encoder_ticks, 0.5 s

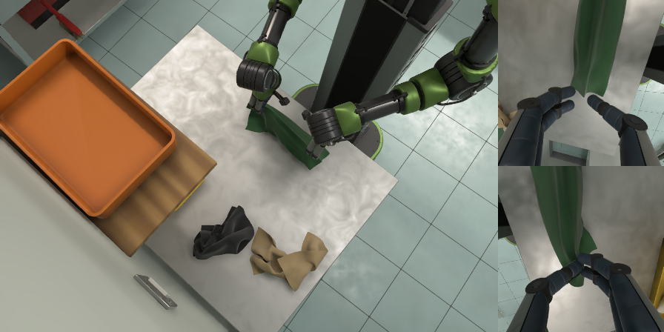R joints -20 -18 103 11 -114 22, 293 -131 920, 17 0 -99, 99 0 17, 0, tips 0 -7 145, 12 4 146, -12 5 147. L joints -30 -16 102 16 -112 33, 285 84 920, 17 0 -99, -99 0 -17, 17, tips 0 18 145, 12 -17 146, -12 -16 146. Torso joints 842. Base. Camera 729 210 2141, -21 -19 -96, -66 75 0
1818,1845,3225,2172,753,2299,0,0,-7,145,12,4,146,-12,5,147,1707,1867,3209,2229,775,2420,17,0,18,145,12,-17,146,-12,-16,146,842,0,0,2048

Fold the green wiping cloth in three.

1840,1822,3295,2205,778,2359,0,0,17,131,12,-15,136,-12,-14,136,1810,1817,3278,2295,824,2457,31,0,25,146,12,-24,147,-12,-23,147,842,0,0,2048
